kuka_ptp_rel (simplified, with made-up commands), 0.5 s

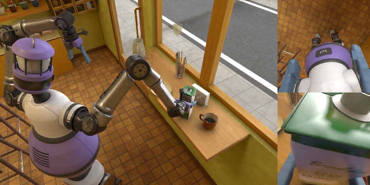R joints 137 24 134 109 125 55 35, 483 -603 130, 86 -13 -50, -15 -99 0, 70. L joints 150 4 -98 79 -30 99 -105, 306 -39 441, 0 0 -100, 0 -100 0, 100. Torso joints 315. Camera -317 -719 1013, 62 34 -71, 41 -91 -9

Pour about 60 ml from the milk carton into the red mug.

R: PTP_REL {A1 -0.05, A2 -0.35, A3 -0.08, A4 0.18, A5 0.22, A6 -0.16, A7 -0.26}
R: GRIP(84.6)
